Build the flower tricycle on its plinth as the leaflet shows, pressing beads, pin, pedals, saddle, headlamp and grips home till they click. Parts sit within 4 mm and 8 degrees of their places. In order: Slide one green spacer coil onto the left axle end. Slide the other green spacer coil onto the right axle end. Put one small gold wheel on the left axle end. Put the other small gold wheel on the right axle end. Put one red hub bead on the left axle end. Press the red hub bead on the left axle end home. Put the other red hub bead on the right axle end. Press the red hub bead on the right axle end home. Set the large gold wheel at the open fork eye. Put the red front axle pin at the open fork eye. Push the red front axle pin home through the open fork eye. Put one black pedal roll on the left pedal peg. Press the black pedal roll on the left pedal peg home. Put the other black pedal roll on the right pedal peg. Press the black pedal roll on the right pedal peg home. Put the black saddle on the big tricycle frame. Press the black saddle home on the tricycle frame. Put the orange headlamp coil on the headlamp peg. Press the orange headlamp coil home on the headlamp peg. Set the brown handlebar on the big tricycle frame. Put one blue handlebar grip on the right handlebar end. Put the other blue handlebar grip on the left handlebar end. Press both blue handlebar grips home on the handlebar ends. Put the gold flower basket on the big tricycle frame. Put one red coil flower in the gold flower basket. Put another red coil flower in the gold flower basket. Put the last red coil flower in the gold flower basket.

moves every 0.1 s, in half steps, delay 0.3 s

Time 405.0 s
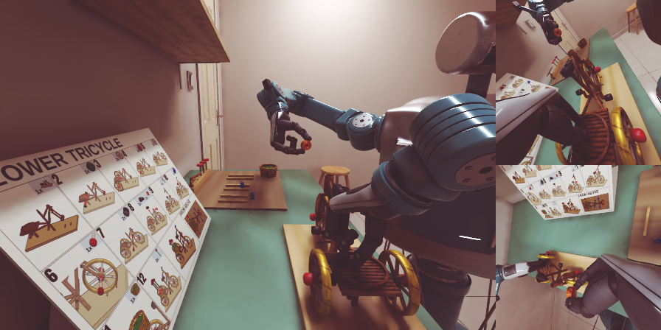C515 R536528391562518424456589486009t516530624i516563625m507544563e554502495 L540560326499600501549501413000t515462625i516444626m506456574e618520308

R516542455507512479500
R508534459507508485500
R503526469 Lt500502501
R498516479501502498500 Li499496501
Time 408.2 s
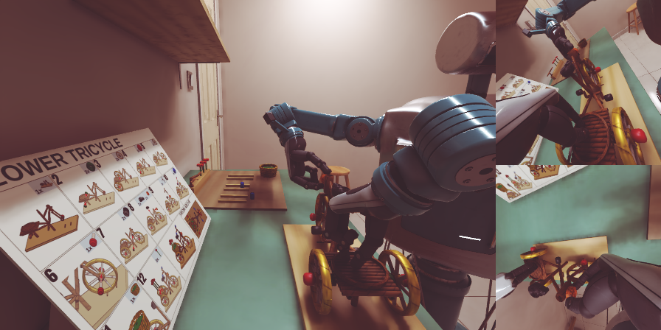C515 R543543372555512417483598503009t516530624i516563625m507544563e536514482 L540560326499600501549501413000t515463624i516444626m506456574e618520307

Rt500506498i501494498
Rt501500500i500499500
Rt500499500i500501500 Lt501503500
Rt500499500i500502500
Rt500498500i500502500
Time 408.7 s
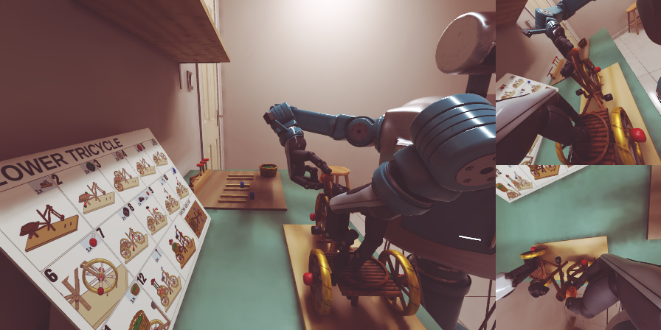C515 R543543372555512417483598503009t515530624i516563625m507544563e536514482 L540560326499600501549501413000t515462625i516444626m506456574e618520307

Rt500497500i500503500
Rt500497500
Rt500498500i500503500m500499504
Rm500499507 Li499495500
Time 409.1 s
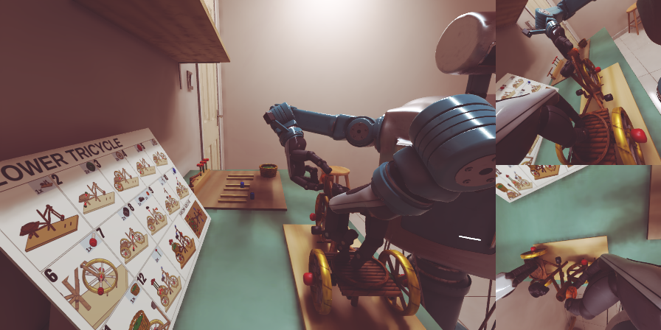C515 R543543372555512417483598503013t516527624i516566626m507544563e536514482 L540560326499600501548502413000t515463624i516444626m506456574e618520307

Rm500499507
R497502501m500500506
R497502507m500500502
R499500511m500500502e510496511
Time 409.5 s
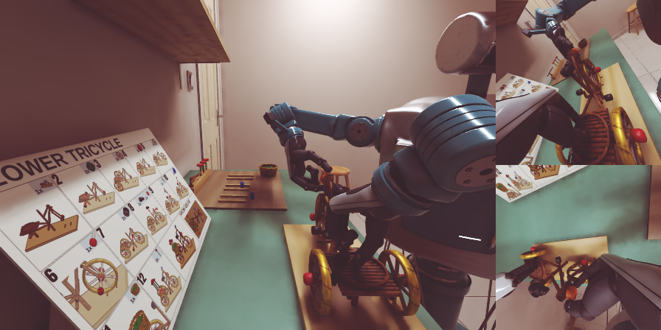C515 R543543372555512417483598503016t515525624i516569626m507543569e536514482 L540560326499600501548501413000t515462624i516443625m506456574e618520307

R499500511m500500502e514480513
R498500510e513480510 Li499498502
Rm500501502 Lt500502502
hold
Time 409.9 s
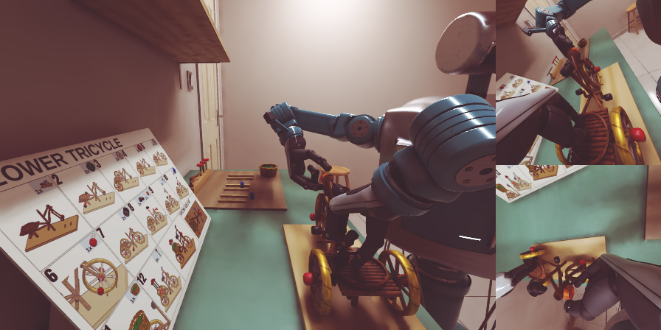C515 R543542375555512417483598503016t515525624i516569626m507543572e538513484 L540560326499600500548501413000t515462624i516442625m506456574e618520308

hold
hold
Rt500501501i500496500
Rt500503501i500494500 Lt501503500
Rt500504501 Li500497500
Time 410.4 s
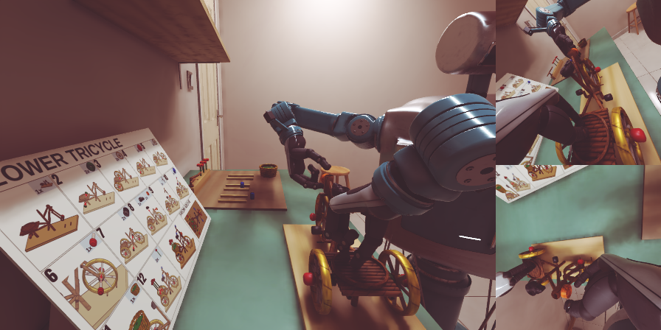C515 R543542375555512417483598503017t515525624i516569626m507544574e539512485 L540559326499600501549501413000t515461625i516444626m506456574e618520308

Rt500506500i500494500 Lt501504500
Rt500506500i500494500
Rt499506500i500494500 Lt500503501
Rt500506500i501493500
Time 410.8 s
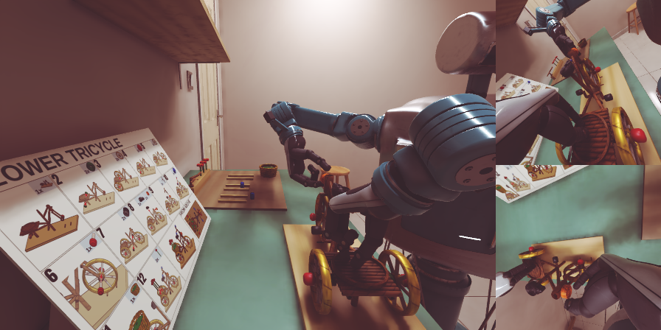C515 R543542375555512417483598503011t515528625i516564626m507544574e539512485 L540560326499600501548501413000t515462624i516444626m506456574e618520308

Rt500506500i501493500
Rt500506499i501493499
Rt500506499 Li499498501
Rt500506499 Lt500504501
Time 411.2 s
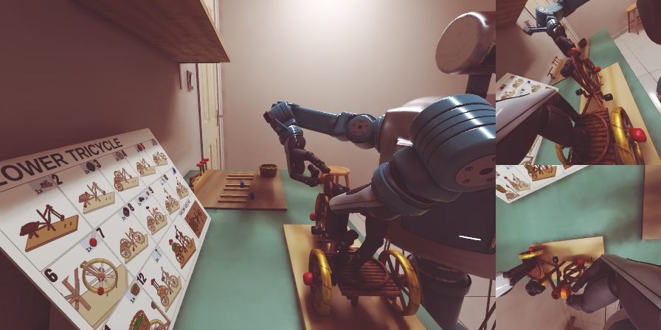C515 R543542375555512417483598503000t515535625i516556626m507544574e539512485 L540560326499600501549501413000t515462624i516443625m506456574e618520308

R498502495t500505500i500499500
R497502492t500503499i501495499m500500499 L499534497
R498502490503500499500t500504498i501494498m500500497e491508491
R498502486506502501500e486510487 L500534500
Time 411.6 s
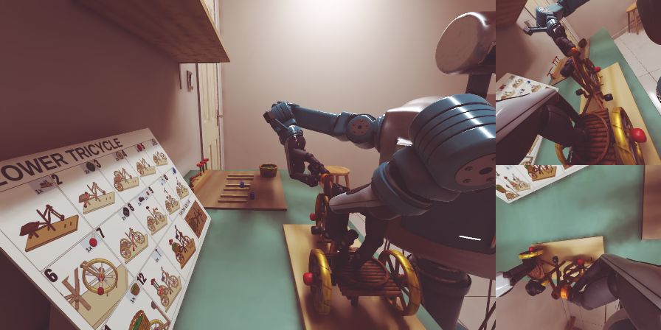C515 R543542375555512417483598503000t515540625i516553626m507544574e539512485 L540560326499600501549501413000t515463624i516444625m506456574e618520308

R497500483506502501500m500500497e484508482 L501534503
R496500480504502500500t501509498i502491497m500500497e486502483 L500534504t500502501
R497500479t502518493i503481492m500500497e491488485 Li499496501
R497502477t504528488i505474487m500500497e495478487 Lt503499501
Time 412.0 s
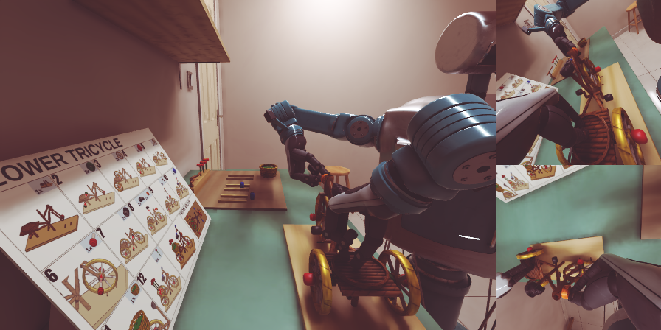C515 R543542375555516418482598507000t515540624i517551625m507544571e536514483 L540560326499600500549500413000t514464624i516445625m506456574e618520307

R497502479498502499500m500500497e497480492 Lt503498500i499495501
Rm500500497e497486492 Lt504496500i499494502
Rm500500497
Rm500500497 Lt505495499
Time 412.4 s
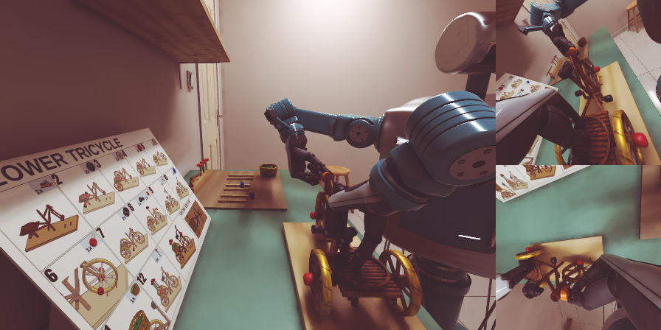C515 R543542374555517418482598508000t514538625i517547624m507544568e535514481 L540559327499600499549499413001t512467625i516445625m506456574e618520308

R497502483 Lt505494499
Rm500501498 Lt505493499i499493502
Lt505492499
R495502487t505525489i504482490m500501500 Lt506492498
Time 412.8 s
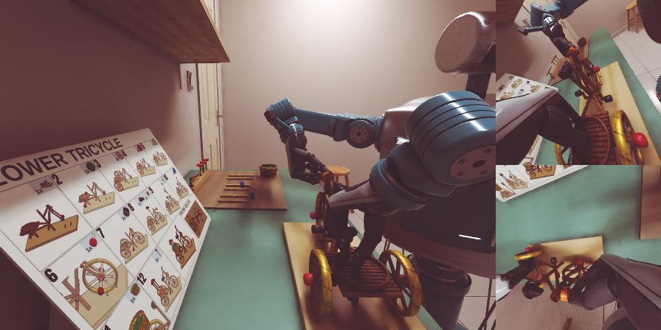C515 R543542374555517418483598508000t513538625i517546624m507544564e535514481 L540559327499600499549500413001t512467625i516445625m506456574e618520308

R496502494494502499500t503510495i501497497m500499505 L499538502t506491498i499492501
R498502499491500500500t502492499i498516501m500498508
R498502504491500500500t502485500i498519501m500500507e498620495 L499536497t505493498
R497502501494500499500t501483501i498521500m500500503e499606484 L498534495
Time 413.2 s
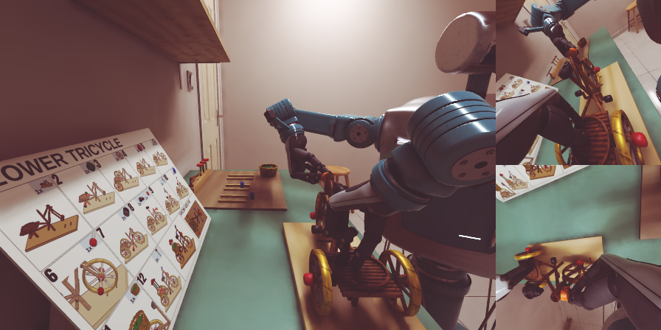C515 R543542374555517418482598508000t513538625i517548624m507545563e535515481 L540559327499600500549500413000t513465625i516445626m506456574e618520307

Rt500490501i499517500m499500502
R496502500t500497500i500506500m499500502 Lt502499499i498493502
R498502499500500500500i500499501 Lt500501500
Rm500500502 Lt500502501
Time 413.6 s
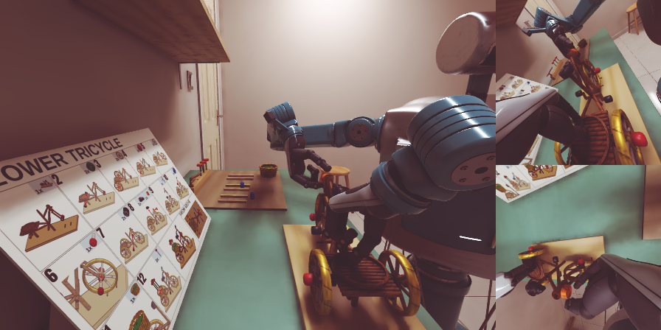C515 R543542375555512417483598503018t515524624i515571625m507544571e535538480 L540560327499600501548501412000t518458623i516444625m506456574e618521307

Ri500497500 Lt498504501
Rm500500502 Lt497504501i498491503
Lt497506502
R497504497 L500532496t497506502
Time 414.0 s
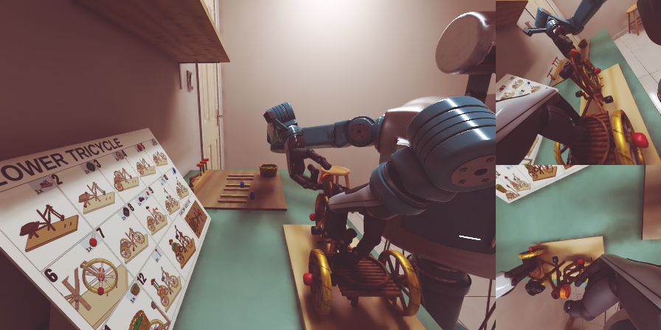C515 R543542375555512417482598503018t515524624i515571626m506544573e535538480 L540560327499600502548502413000t518458623i516445625m506456574e618521307

R496504489 L499532497t497506502i498490503
R498504481 L500532500
R497504479 L499532502t497507501i498489502
R495504482 Li498488502
Re495496496 Lt496507501i497487502
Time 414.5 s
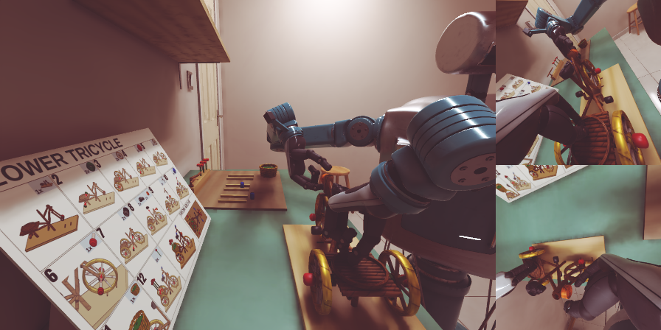C515 R543542374555512417482598503018t515524624i515570625m506544574e535537480 L540560327499600501549502413000t517460624i516446625m506456574e618521307

Lt496508502i498487503
L502532501i497486503
Lt495508502
Li497485503
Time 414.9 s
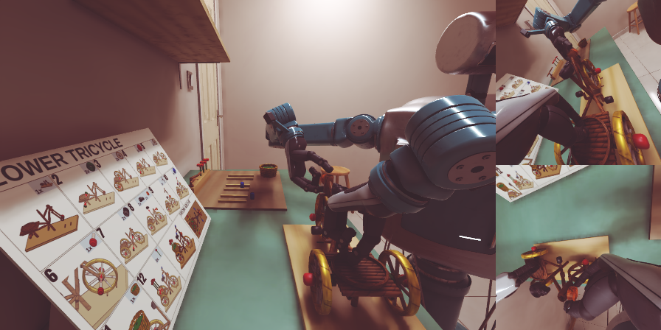C515 R543543371555512417482598503018t515524624i515570625m506544574e533533479 L540560327499600501549501413000t516461624i516446625m506456574e618520307

Rt500502500i500497500 Lt496509502
Rt500505500i500495500
Li497485503
Rt500504500i500495500 Lt496509502
Rt500504500i500495500 Lt496510502i497484503
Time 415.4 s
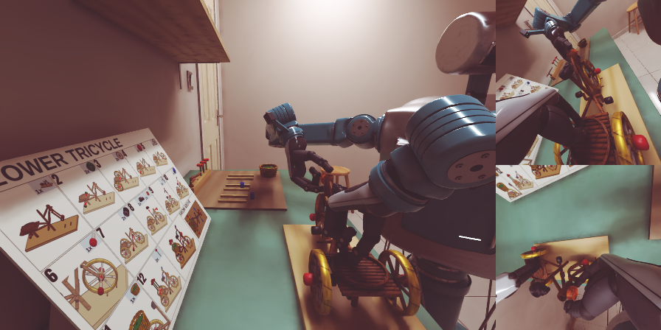C515 R543543371555512417482598503016t515525624i515569625m506544574e533533479 L540560328499600501549501413000t515461624i516445625m506456574e619521307

Rt500499500i500495500
Rt500505498i500494498m500500499
Rt501512497i502489496m500500497
Rt502518495i503484494 Lt497510502i497483503
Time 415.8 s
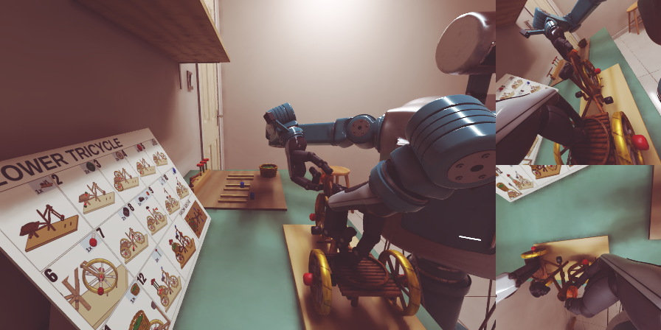C515 R543543371555512417482598503011t515528625i515564626m506544574e533533479 L540560328499600501549501413000t515461624i516445625m506456574e619521307

Rm500500497 Lt497511502
R497502501i502484495m500500497
R497502503m500500497
R498502504m500500497e504498506 Li497482502
Re502504501
Rm500500497 Lt498511502
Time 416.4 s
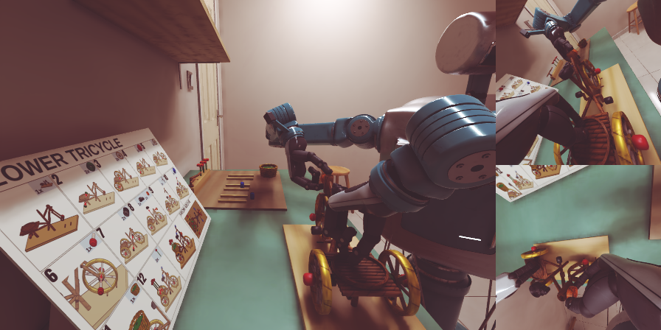C515 R543543372555512417482598503009t515530624i516563625m506544570e533532480 L540560328499600501549501413000t515462624i516445625m506456574e619521307

R496502500
Li497484503
Rt500516495m500500497 Lt498513503
Rt500508498i501492498m500500499 Lt499513503
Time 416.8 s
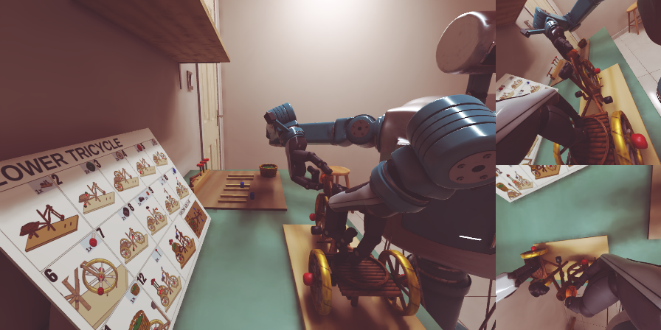C515 R543543372555512417482598503009t516530624i516563625m506544567e534532480 L540560327499600501549501413000t514461624i516443625m506456574e619520307

Rt501500500i501500500m500500501
Rt500499500i500501500
Rt500498500i500501500 Lt499514503
Rt500498500i500502500
Rt500497500i500502500
Rt499496500i499505500m500500502 Lt500514503i497484504
Rm500499505
Rm500500505 Lt500514503
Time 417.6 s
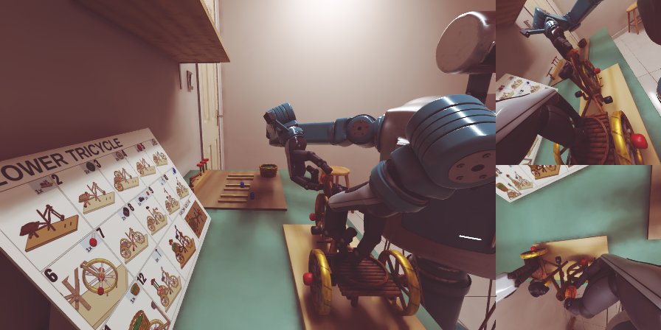C515 R543543372555512417482598503013t516527624i516566626m506544566e534532480 L540560327499600500549501413000t514462624i516443625m506456574e619520307

Rm500500505
Rm500500502 Lt500511502
Rm500500502 Li497482502
R497502503m500500502 Lt501510502
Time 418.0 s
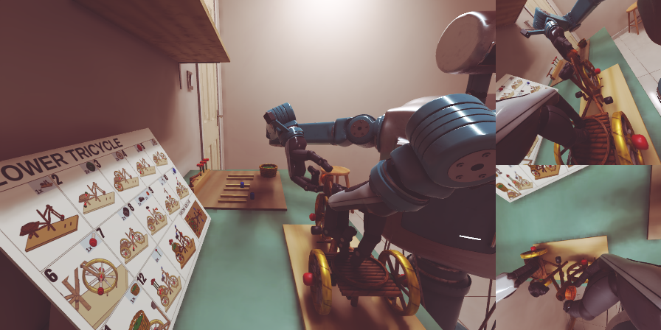C515 R543543372555512417482598503018t516524624i515570626m506543571e534532480 L540559328499600501549501413000t514465625i516445626m506456574e619520307

R494502508 Lt501509502i497482501
R493502516 Li497482501
R488500527499498502500 Lt501509502i497483500
R482502534498494505500 Lt501509502i497482500
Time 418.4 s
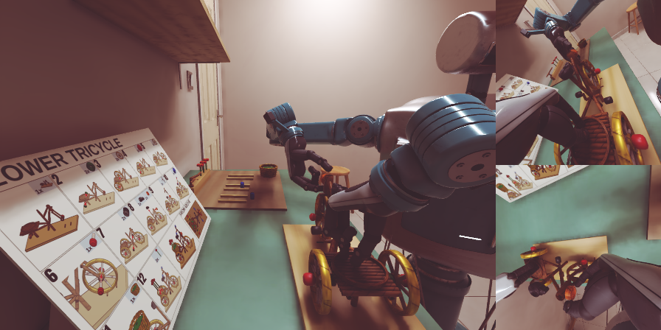C515 R543543373555512417482598503018t516523624i515570626m506543574e534532480 L540559328499600501549501413000t514464625i516444627m506456574e619520307

R479502532497490512500 Li498483499
R478504525496484518500 Lt502508502i498484500
R476504518494478523500
R478504514492474527500 L497532503t502509502i498487502
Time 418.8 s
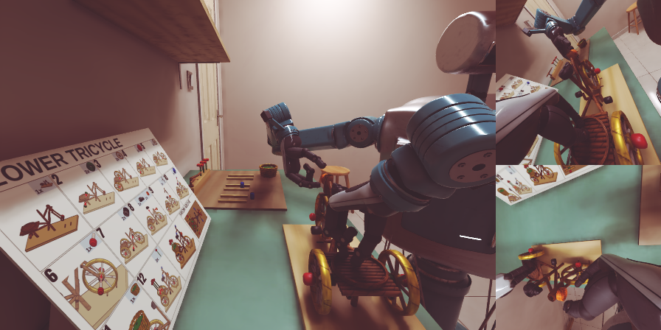C515 R541542379557513419479598501018t516523624i515570626m506543574e536541481 L540560327499600500549501413000t515463625i516442625m506456574e619520307

R477504512493474530500 L497530503i498488503
R475504511494474528500 L497524503i498489504
R471504511494474528500 L497516503
R469506515494474528500 L498504504502500501500i498490504
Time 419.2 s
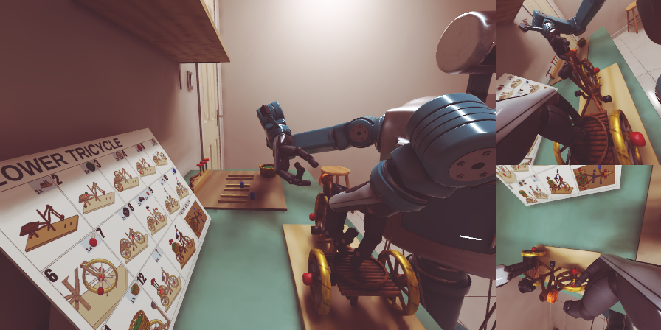C515 R537543383566520428463592492018t516523624i515570626m506543574e537545481 L540560327500600499549499413000t515462624i516440623m506456574e619520307

R466506517494472528500 L499488502
R465504519494472528500 L502468501503500503500i497491502
R465502519494472528500 L504450500506500505500t499498499i498496500e511468490
R467504520494472528500 L512438492509498509500t499494498i500504499e525466474
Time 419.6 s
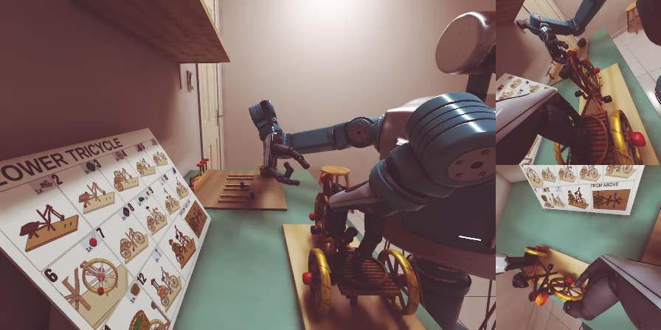C515 R531544387574532440447582479018t516523624i515570626m506543574e536543480 L540559327500600500549500413003t516466625i516439626m506456574e619520307

R462504520496472529500 L520430485514496513500t499493498i501509498e539476458
R459506523496472527500 L525428483519496517500i501510498e547488451
R456504524496472527500 L527432484518498519500i501507499
R456504524496472527500 L524448487515498516500
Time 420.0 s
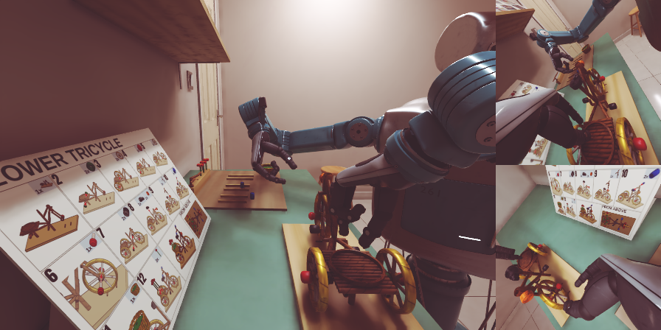C515 R524545392577545454438569463018t516523624i515570626m506543574e535541479 L542548326495600504549506413006t516466625i515435627m506456574e621515304

R453506525496470527500 L516466490511498509500
R453506525496470527500 L507482494508500506500
R455504526498470528500 L503494499504500502500
R457504527498470528500
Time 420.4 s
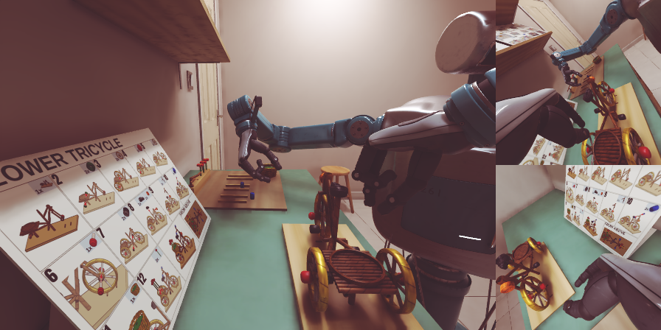C515 R515546397574559469435555448018t516523624i515570626m506543574e534537479 L546535324483597515549522416000t515463624i516443626m506456574e631513295

R457504527499470526500
R457504527499470526500
R457504527499470526500
R462504526501470527500
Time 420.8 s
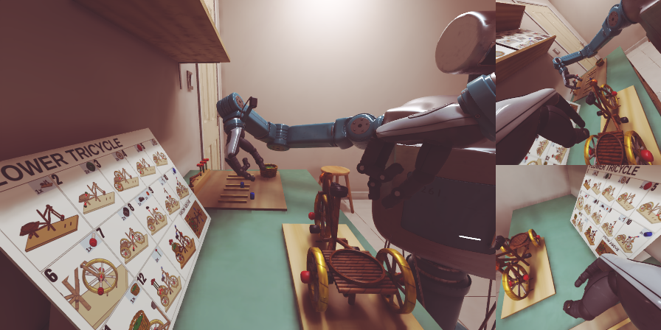C515 R505548404567573483438541433018t516523624i515570626m506543574e532535477 L547533323481597518549525416000t515463624i516443626m506456574e632513293

R463504527501470527500
R466502526502468525500
R469502525502468525500e494484495
R471502524502468525500
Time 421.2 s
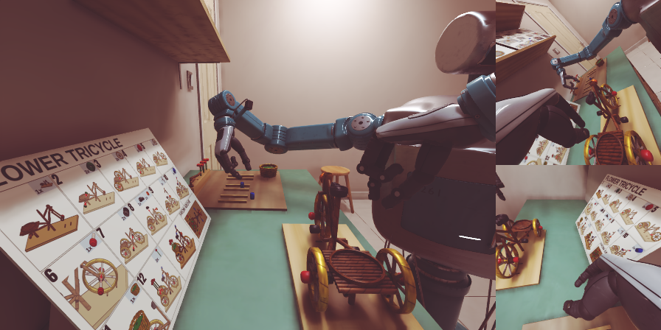C515 R496549410554584496448530420018t516523624i515570626m506543574e529536472 L547533323481597518549525416000t515463624i516443626m506456574e632513293

R472500527504470526500
R473502525504470526500
R474502523504468524500
R477500522504468524500
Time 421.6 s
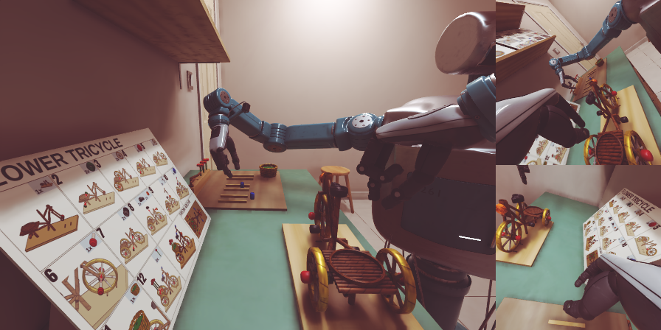C515 R488549416537593508463523410018t516523624i515570626m506543574e528534471 L547533323481597518549525416000t515463624i516443626m506456574e632513293

R479500521504468524500
R481500522505468522500
R483498523505468522500
R481498522507468523500
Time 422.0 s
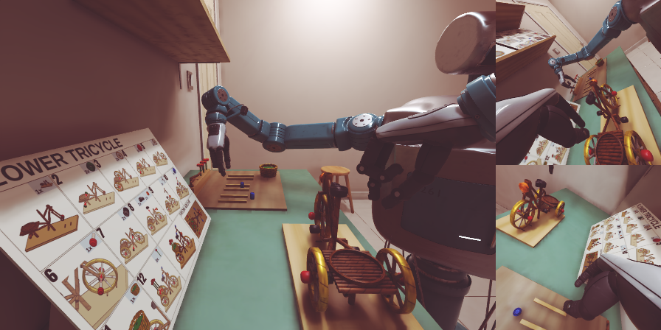C515 R482550421517597517480520404018t516523624i515570626m506543574e527533470 L547533323481597518549525416000t515463624i516443626m506456574e632513293

R478498523507468523500
R477500522506466520500
R477498522507466519500
R477498522509466519500
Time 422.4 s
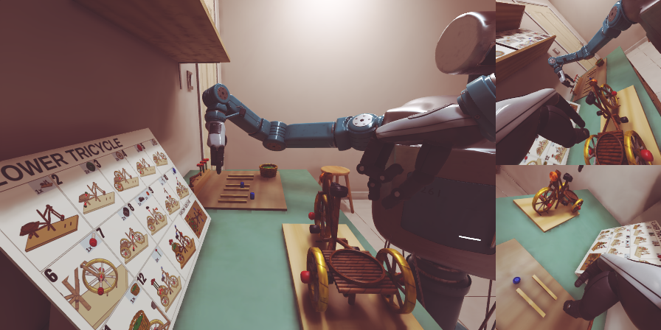C515 R478549426496597523500523403018t516523624i515570626m506543574e528532470 L547533323481597518549525416000t515463624i516443626m506456574e632513293

R475498521509466519500
R473496521509466519500
R470496522510466518500
R470496523510466518500
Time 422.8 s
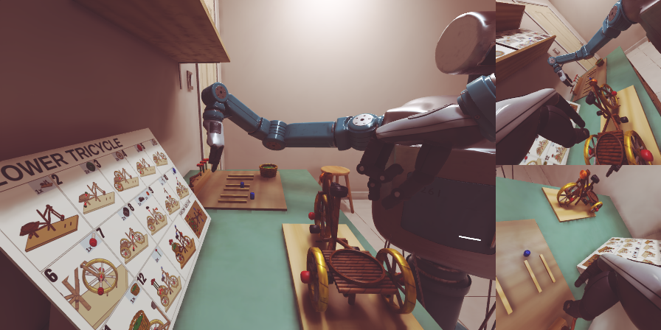C515 R472549431476594525520529407018t516523624i515570626m506543574e527531470 L547533323481597518549525416000t515463624i516443626m506456574e632513293

R468496523510466518500
R466498522510466518500
R464498521510466516500
R467504520509468513500
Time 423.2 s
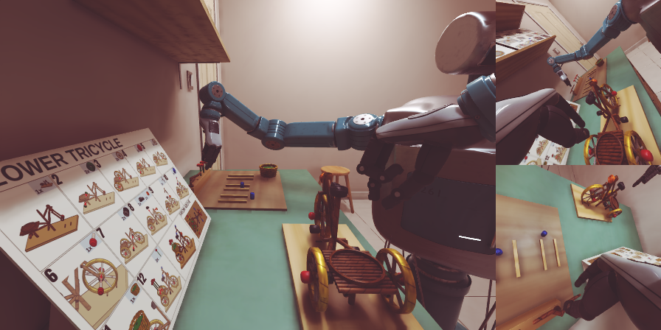C515 R465548436458588522538539416018t516523624i515570626m506543574e527531469 L547533323481597518549525416000t515463624i516443626m506456574e632513293

R475510517508474512500
R483516512507482510500
R490518508504490506500
R495514502
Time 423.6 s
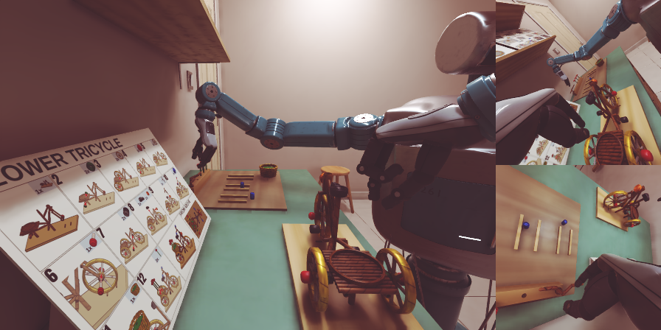C515 R456548440444581515553549431018t516523624i515570626m506543574e525530466 L547533323481597518549525416000t515463624i516443626m506456574e632513293

hold
hold
R500500500
hold
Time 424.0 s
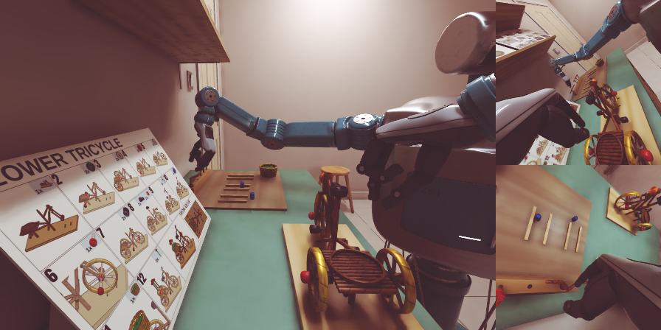C515 R455551441441580514555552434018t516523624i515570626m506543574e526530468 L547533323481597518549525416000t515463624i516443626m506456574e632513293

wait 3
R502500501
R504498502
hold
R500500500
hold
hold
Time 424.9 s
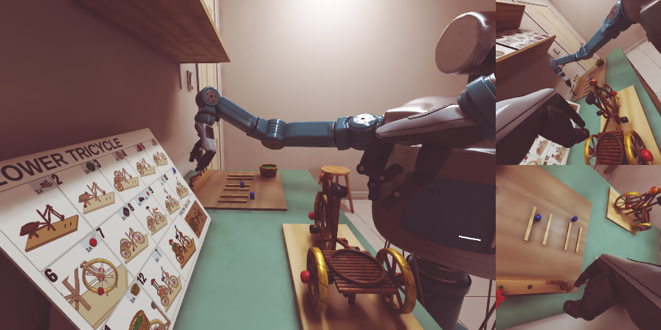C515 R455551442441579514554552434018t516523624i515570626m506543574e526530468 L547533323481597518549525416000t515463624i516443626m506456574e632513293

R500506500t499505500i500494500
R500516500t500505499i501494499
R500528500t499502500i500496500
R500536500t500502500i500496499
R500536500t501507499i501491498m500500498
R500530500t500501500i500498500m499500500
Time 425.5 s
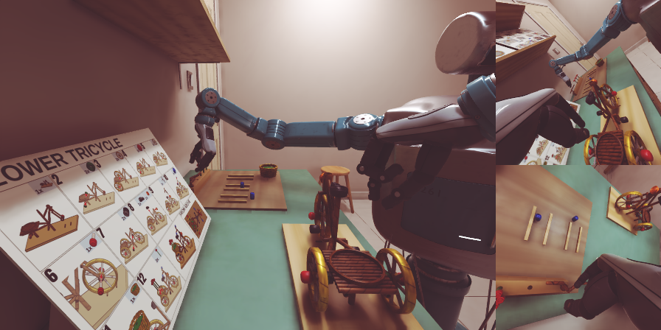C515 R455552441441580514555552434013t515527624i515566626m506543574e527531469 L547533323481597518549525416000t515463624i516443626m506456574e632513293

R500520500i500502500m500500501
R500512500500498500500t499498501i499505501m500500501
hold
hold
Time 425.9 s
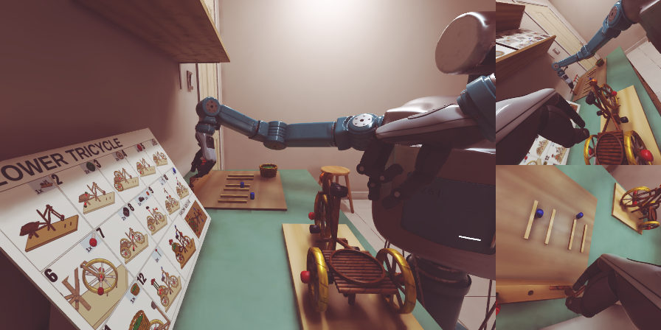C515 R455560441441579514554552434007t516531624i516561625m506543573e529532472 L547533323481597518549525416000t515463624i516443626m506456574e632513293

R500500500
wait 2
Rt500507500i500495500
hold
Rt500507500
Rt500506500i501495500
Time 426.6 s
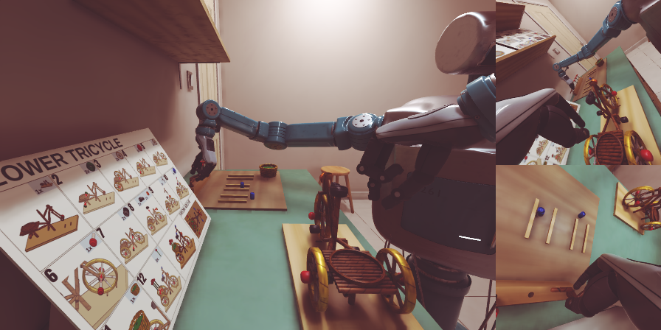C515 R455561441441580514555552435010t515529625i515564625m506543574e529532472 L547533323481597518549525416000t515463624i516443626m506456574e632513293

Rt500506500i501495500
Rt500506499i501495500
Rt500504499i500497499
Rt501508497i501493497m500500498
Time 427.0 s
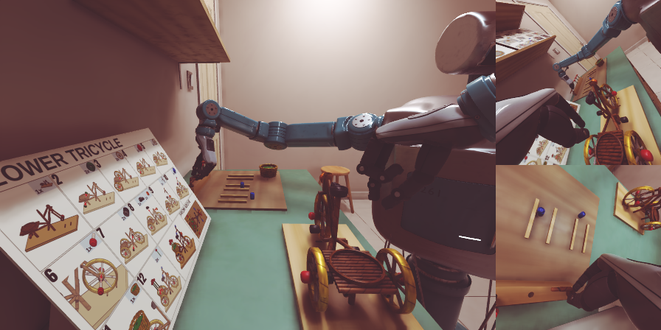C515 R455561441441580514555552435000t515538625i516558626m506543574e529532472 L547533323481597518549525416000t515463624i516443626m506456574e632513293

Rt502512495i502489495m500500497
Ri502488495m500500497
R500498500t501512496i502488496m500500497
R500492500m500500497
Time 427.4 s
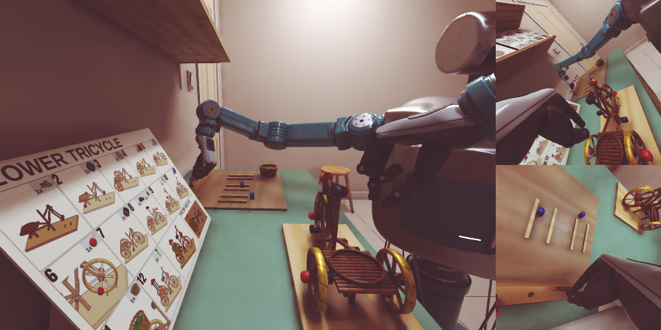C515 R455561441441580514555552435000t515539625i516557625m506544573e529532472 L547533323481597518549525416000t515463624i516443626m506456574e632513293

R500480500m500500497
R500466500m500500497
R501456498
R504450495499500497500m500500497
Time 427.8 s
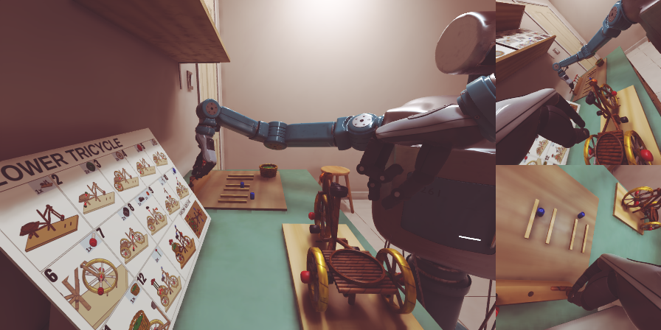C515 R455560441441580514555552435000t515539624i516556625m506544569e528532472 L547533323481597518549525416000t515463624i516443626m506456574e632513293

R514454489496496494500
R530466477493492490500m500500497
R548482463487488485500t501509497m500501497e504490511
R563494449482484481500t500499501i499502501m500500509e509496519
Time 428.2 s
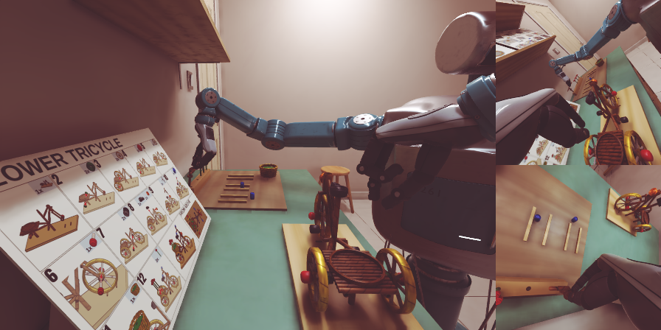C515 R456550441442581513556551435000t515542624i517553624m506544566e526531468 L547533323481597518549525416000t515463624i516443626m506456574e632513293

R572498438482484476500t500501501i500499501e508496517
R574498430484486473500i500498501e502498505
R573492426485490469500t500501500e494504489
R571486422487496466500t501507498i501495498e488502477
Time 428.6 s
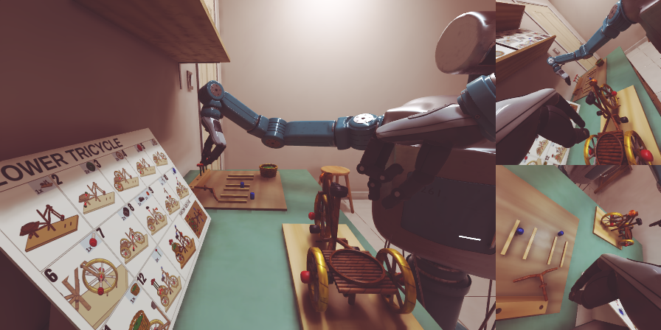C515 R467547431451587499567538436000t515542624i516554625m507543569e527529469 L547533323481597518549525416000t515463624i516443626m506456574e632513293

R560484431491498472500t501506498m500500497e487502474
R534490460496500485500e493502486
Rm500500497
Ri500495499m500500497
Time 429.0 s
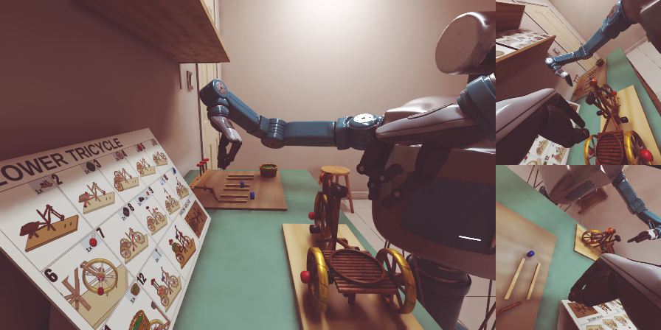C515 R483545415471595489576516438000t515542625i517553626m506544574e526529468 L547533323481597518549525416000t515463624i516443626m506456574e632513293

R500500500500500500500 L500500500
Rm500500498
Ri501496498
Rt500504498
